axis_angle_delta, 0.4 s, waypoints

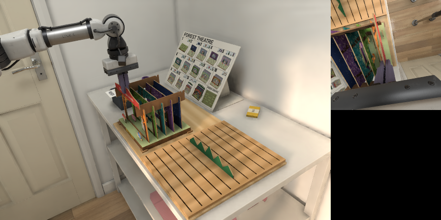R 661 296 211, 0 -1 -100, -100 -1 0, 2. Base. Camera 408 -507 591, 39 77 -50, 86 -50 -9

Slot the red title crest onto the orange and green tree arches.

position: 0.0 0.0 -0.6; rotation: -0.38 -0.77 0.51 0.4; gripper: 0.0
base: 0.0 -0.1 0.0
